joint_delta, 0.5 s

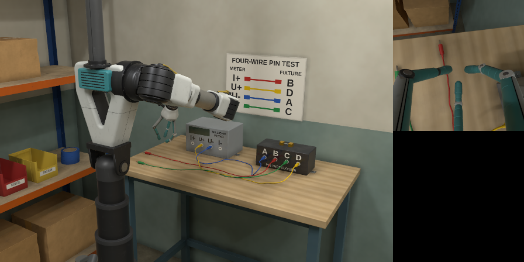R joints 69 12 -78 76 -112 64 -79, 586 192 98, 22 41 -88, 78 -62 -10, 28, tips 0 -21 200, 17 10 200, -18 10 199. Torso joints 462. Base. Camera -990 -990 716, 81 51 -28, 53 -85 0

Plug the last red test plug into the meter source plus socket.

R467393501322608486157501t500499500i500500500m500500500 B500500500
